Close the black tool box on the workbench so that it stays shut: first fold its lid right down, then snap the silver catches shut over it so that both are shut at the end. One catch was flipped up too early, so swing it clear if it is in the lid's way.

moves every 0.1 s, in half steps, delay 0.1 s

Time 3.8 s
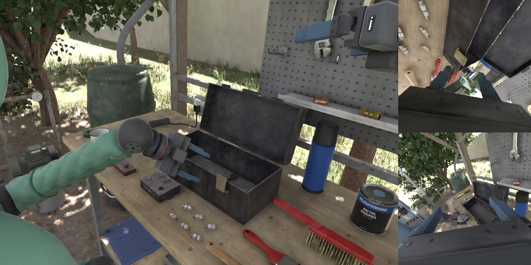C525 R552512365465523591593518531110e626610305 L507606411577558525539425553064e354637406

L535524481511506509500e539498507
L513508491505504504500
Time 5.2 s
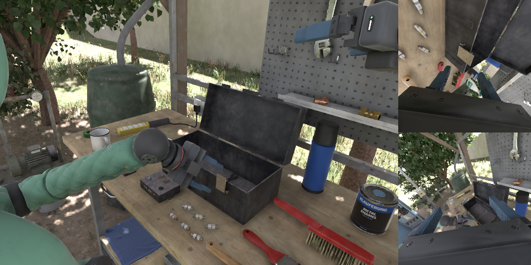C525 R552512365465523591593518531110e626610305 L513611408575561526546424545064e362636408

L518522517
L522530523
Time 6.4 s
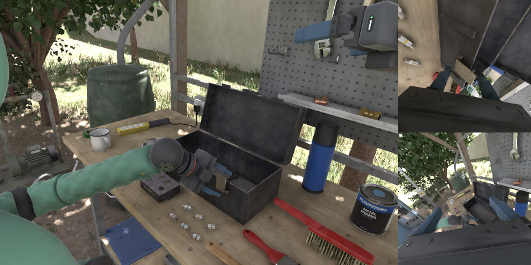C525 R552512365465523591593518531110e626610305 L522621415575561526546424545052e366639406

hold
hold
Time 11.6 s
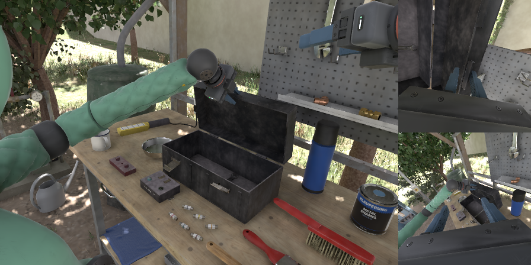C525 R552514370468531589595515529070e629604302 L531571468555560558542420543026e387592422

R503520561477506478460 L454518452509502491540e455550493
R505520562475506478464 L457520454507502494540e462546491
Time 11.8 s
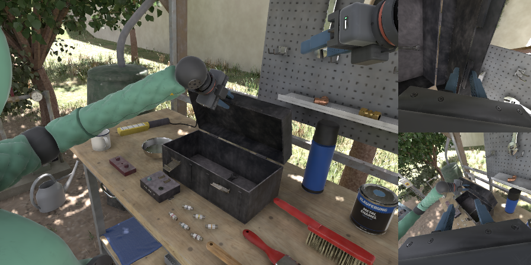C525 R553517377472541587596510526036e631597297 L525573462558556560539417540026e380597422

R506522562477504478500 L457524456503500497540
R507526565478502477500 L458526457502500496537
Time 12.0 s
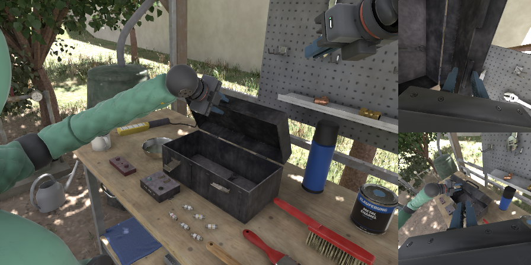C525 R553520384478550583597504524000e632586292 L521575457559553561537415537043e375602421

R507532571478500477500 L457532458502500496500
R508534574480496477500 L461536460
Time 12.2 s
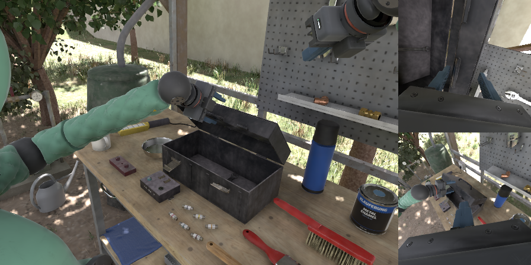C525 R554523391483559579597498523000e633574287 L516579453560552561536414537066e370605420

R510538575481492478500 L464544464503500499500
R512544574486488483500 L469556468503500499500
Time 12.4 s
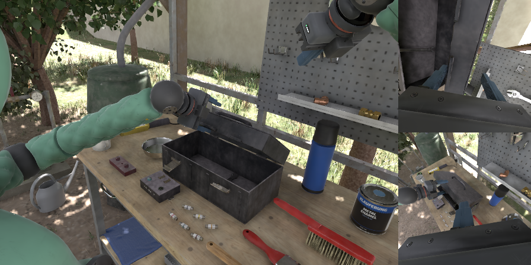C525 R556527399487566574597492524000e633560282 L512583448560551562535414536080e366609418

R512550574491484487500e490440508 L473568472
R514556570495478491500e494472517 L478572477501500498500
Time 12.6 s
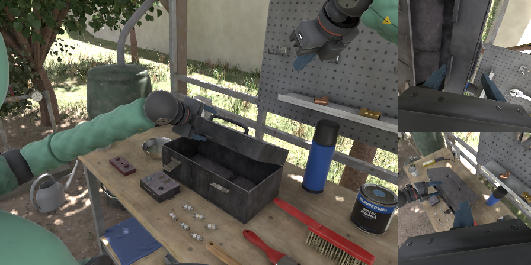C525 R557531407489571569595487529000e631549280 L509589445561550562535413535080e362614417

R513560568498474495500e498490523 L480570477503500497500
R511560562501474498500e501500522 L482560481
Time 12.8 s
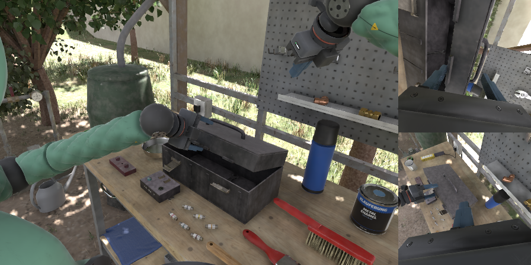C525 R559538415486574566592484537000e630546282 L507597443561549562534413535080e358619414

R506562562503476499500e499494526 L487548485
R501562560503478499500e496484527 L489538491501500498500
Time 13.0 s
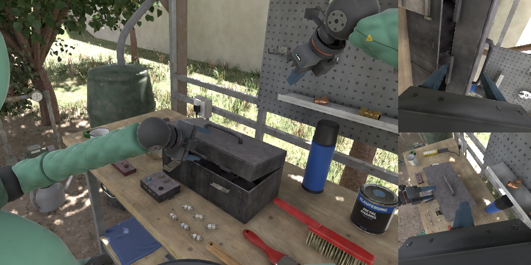C525 R560545422480574564588484545000e630546284 L505604441561548563534412534080e355625412

R495566559503482499500 L489532491
R490568559503486499500 L479518479
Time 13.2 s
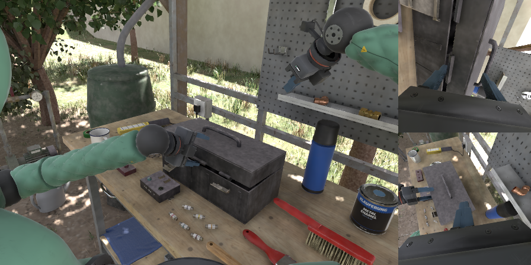C525 R561551429476574563584483552000e630545286 L504608440561547563533412534080e353628410

R487564558503490499500 L468500465
R483566556 L460500449
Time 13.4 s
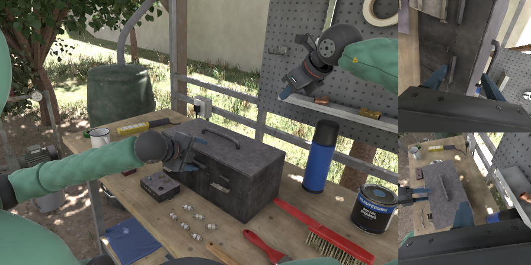C525 R560559436472573562581482557000e629542289 L503611439562547563533412534080e351630409

R479568554500498500500 L460504438497500503460
R478570554 L481512432493500506460
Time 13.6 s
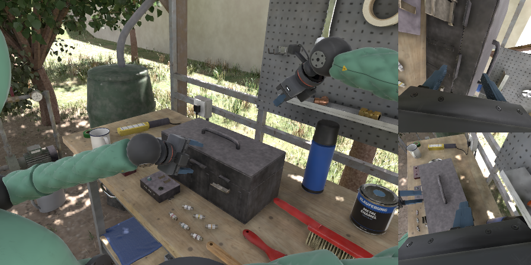C525 R559566442471573562579482558000e628537294 L499611434562547563533412534080e348631408

R478568554 L509518432492500507460
R483572552 L527526431491500511460
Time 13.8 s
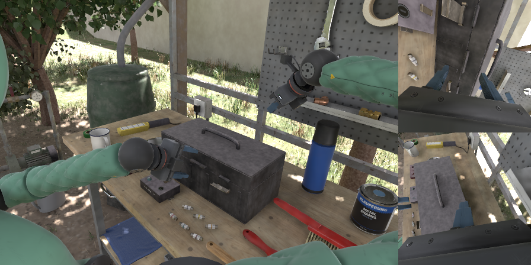C525 R556574448471573561579482559000e625531299 L496612427561550562535413536061e347632407

R489574548e480482572 L531528433491500511460
R495576544 L532526431489500510500
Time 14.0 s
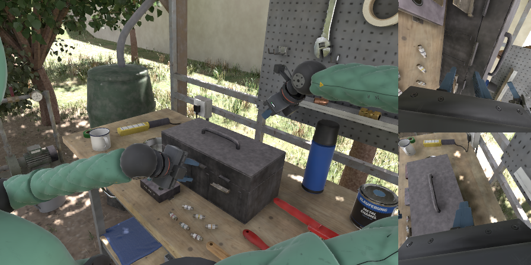C525 R555582454471573561579482559000e623527305 L499615420559554561538416538040e352633408

R502576538 L529524432489500510500
R506560525 L526522439491500509500e557514500
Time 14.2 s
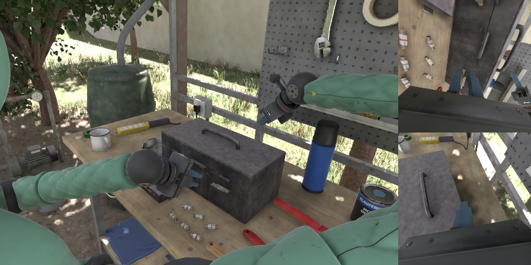C525 R554591459471573561579483559000e622526311 L502619413557558558541419542006e358634408

R509544515 L521518450492500507500e550516497
R505520504 L512510470
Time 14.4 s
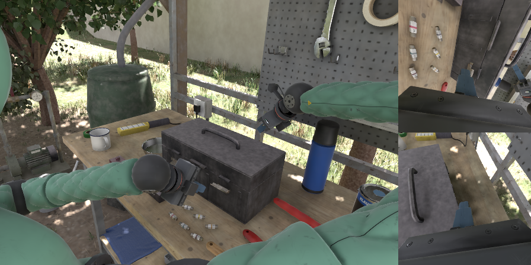C525 R555598463471573561579482559000e621526316 L505621407555562557543421544000e364635409

L503500488
hold
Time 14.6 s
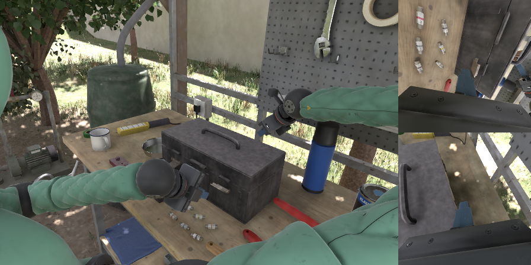C525 R556601464471573561579482559000e620527317 L507623403553564555545423546000e368636408

hold
hold
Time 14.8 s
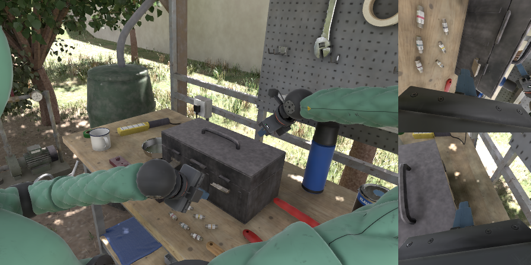C525 R556601464471573561579482559000e620527317 L507623403553564555545423546000e368636408

hold
hold
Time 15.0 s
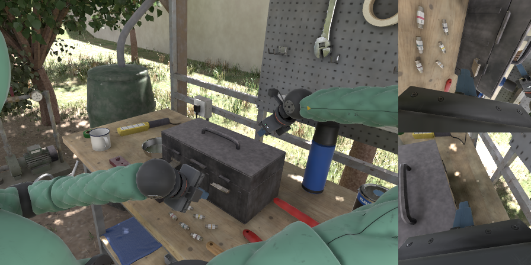C525 R556601464471573561579482559000e620527317 L507623403553564555545423546000e368636408

R496494494
hold
hold
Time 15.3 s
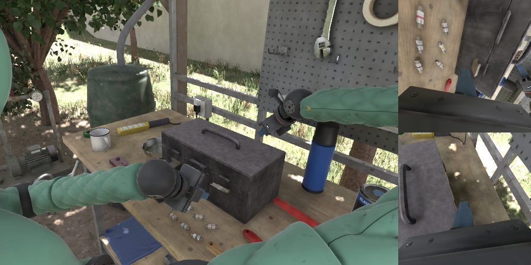C525 R556601463471573561579482559000e621527317 L507623403553564555545423546000e368636408

hold
R500512500 L507510508
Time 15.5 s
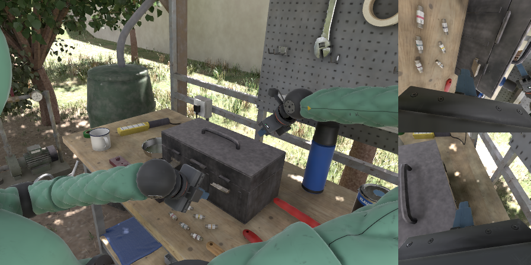C525 R556601463471573562579482559000e621527316 L507623403553564555545423546000e368636408

R503530503 L517522516
R502538501 L524520524
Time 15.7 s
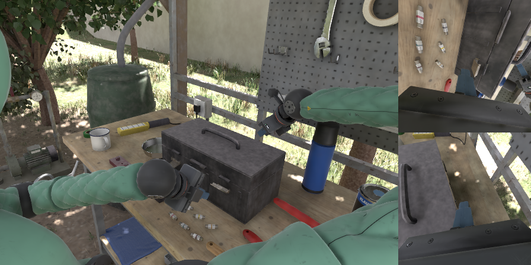C525 R556602463471573562579482559000e621527317 L508623404553564555545423546000e368636408

R497534497 L528502530
R496518494 L531472532
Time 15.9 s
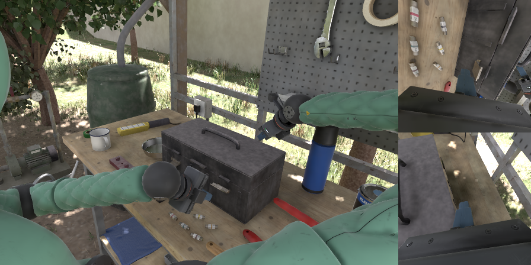C525 R557606464471573561579482559000e620528318 L510626407553564555545423546000e369637408

R496502494 L529450529
R494494493 L527452528500500500500
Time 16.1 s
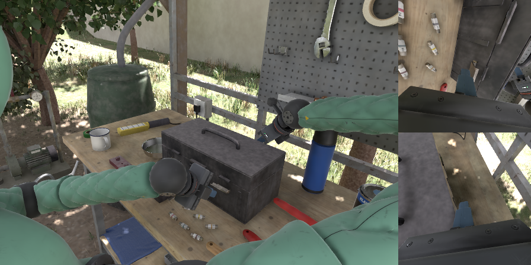C525 R557609464471573561579482559000e620528319 L514625410553564555545423546000e372635409

R491494491 L523470522
R486496487 L519486520
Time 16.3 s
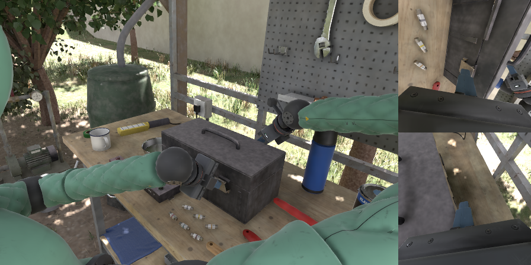C525 R556609463471573561579482559000e620528319 L517620413553564555545424546000e375631411

R482496483 L516492518
R477496478 L516494518
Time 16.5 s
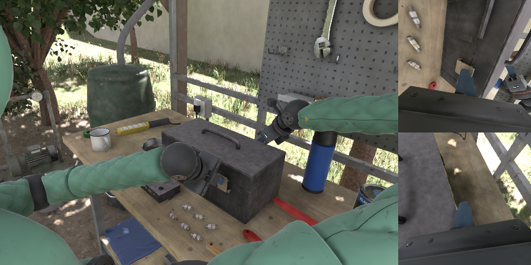C525 R556609463471573562579482559000e620528319 L519618415553565554545424546000e377630412

R474494475 L517494521
R476500476 L517494521
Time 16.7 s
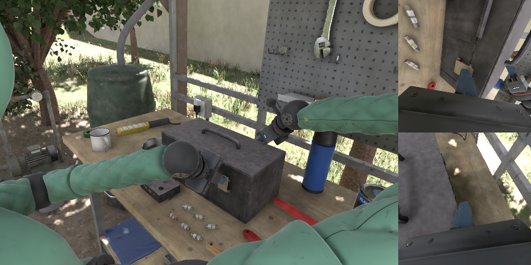C525 R555609463471573562579481559000e620527318 L520618416553566554546425547000e377629412

L514494517
R488502488 L505496509
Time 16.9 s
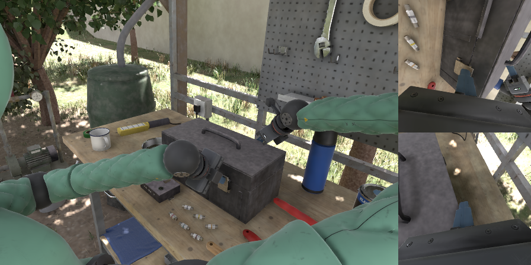C525 R555608462471573562579481558000e620527318 L520618416552566554546425547000e378629412

R500502500 L494502499e494516493
R511500509 L487502490e493516492
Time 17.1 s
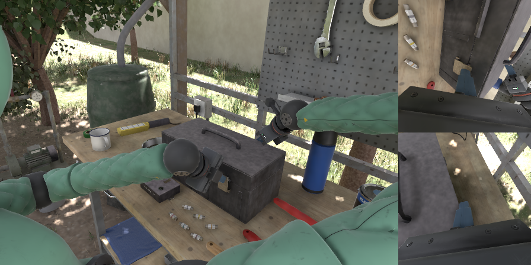C525 R555609462471573562579481559000e620527318 L520617416553566554546425547000e378629412

R513502519 L477502483e485514493
R493504534 L456498480e467510496
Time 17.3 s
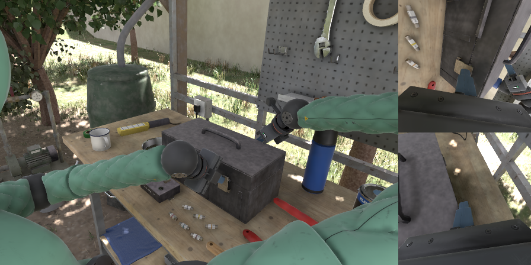C525 R556608463471573562579482559000e620527319 L519618415553565555545424546000e377630411

R462502544 L432498484e442510493
R434494558 L407502497e413512489
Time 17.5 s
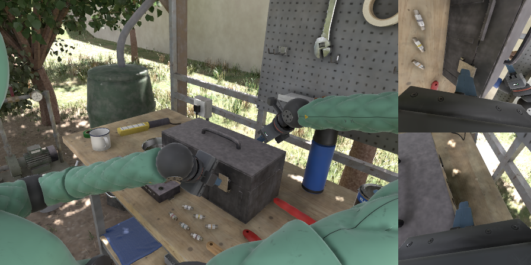C525 R556609466471573561579483559000e619527322 L515618413553565555545424546000e373631411

R419490566 L391508512e392512481
R415492571 L393518537e384512475
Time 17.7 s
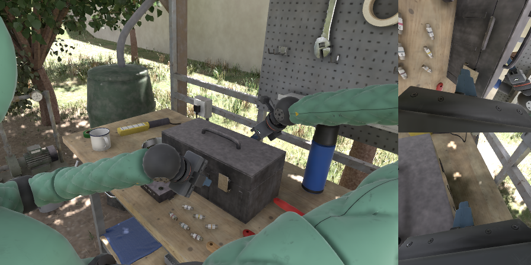C525 R550609473470573561579483559000e614522330 L506618413553564555545423546000e364632410

R419492571 L408524557e392506472
R423496572 L414530568e392506468
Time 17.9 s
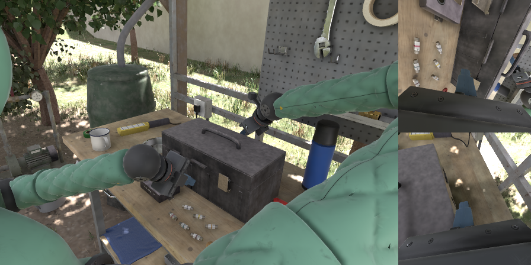C525 R541609480471573561579482559000e606516341 L495620416554564555545423546000e352633408

R425496573 L417530570
R428496566 L418528568
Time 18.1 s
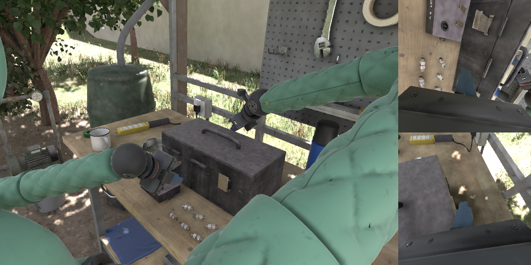C525 R533609488471573561579482559000e599514350 L485624424553564555545423546000e340634404

R429494558 L418528568
R441496541 L434528562
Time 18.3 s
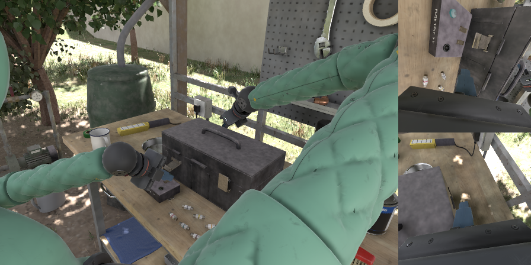C525 R526609496471573561579483559000e592512359 L477627431553564555545423546000e330633400

R457500522 L457524555
R481500509 L491524540
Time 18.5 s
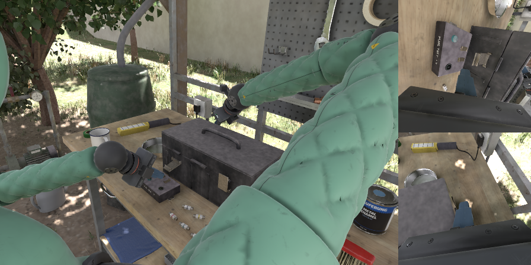C525 R519609501471573561579482559000e586511365 L470631438553564555545423546000e321633397

L513524528
L527516523
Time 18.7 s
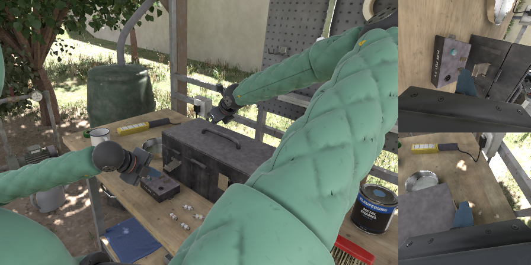C525 R516609503471573561579482559000e584510367 L468633443553564555545423546000e320633396

R500496496 L526502525
L519480520
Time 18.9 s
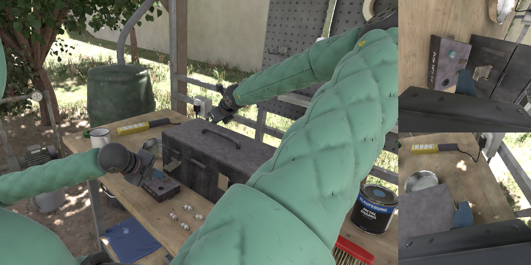C525 R517609503471573561579482559000e584511367 L471636446553564555545424546000e322634396

R493494497 L510460511
L504444506
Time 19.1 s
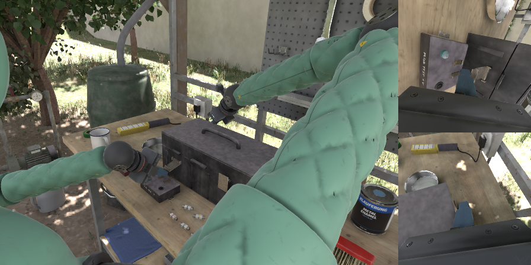C525 R517609503471573561579482559000e584510367 L473635448553565555545424546000e325634398

L507436508
L516438514
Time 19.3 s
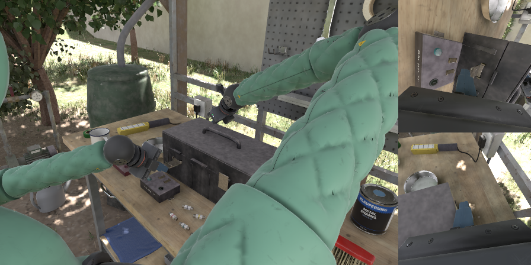C525 R517609503471573562579482559000e584510367 L473630449553565555545424546000e325631400

L519450515
R494496493 L520460518
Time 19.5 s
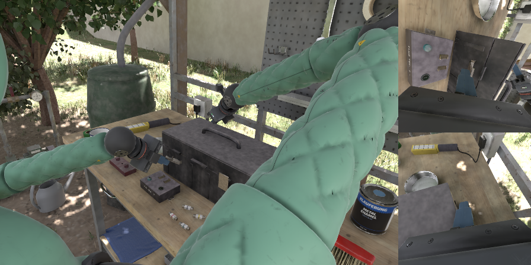C525 R517609503471573562579482559000e583510367 L475623450553565555545424546000e328627403

R492496490 L519474520
R486496483e499516513 L518484519
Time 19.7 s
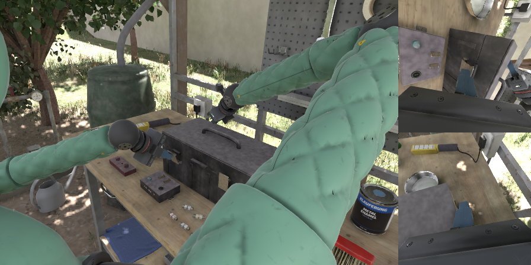C525 R517609503471573562579482559000e583510367 L477620453553565555545424546000e331625405

R481498478 L515492516
R475496473 L516492518
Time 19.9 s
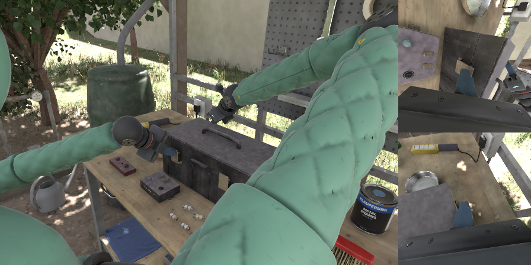C525 R516609502471573562579482559000e583509367 L479618454553565554545424546000e333624406

R473494472e499512513 L518494519
R474502475e500520515 L518494519
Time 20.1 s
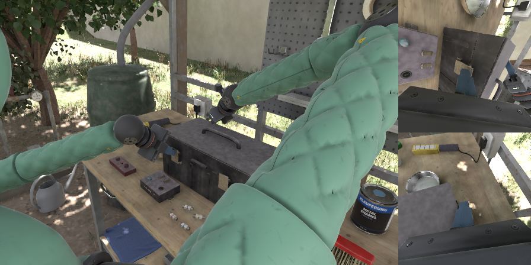C525 R516608501471573562579482558000e583508366 L480618455553566554546425547000e334623407

R477502478 L514494517
R485502489e510536516 L506494507
